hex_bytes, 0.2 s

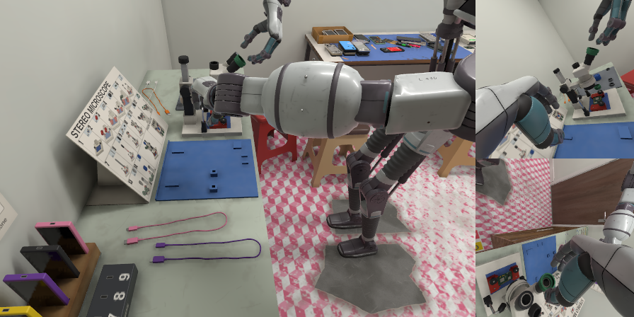R 40 361 986, -73 68 -4, 38 36 -85, 51, tips 21 22 154, 34 94 154, 9 94 154. L -98 452 738, -23 91 36, 48 42 -77, 47, tips 21 -24 153, 34 -92 155, 9 -92 154. Base. Camera 1478, 0 65 76, 100 1 0

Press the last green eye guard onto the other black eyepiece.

80080080080080080091E8008008008008008008008008008008008008008008009AA800800800800800800800800800800800800
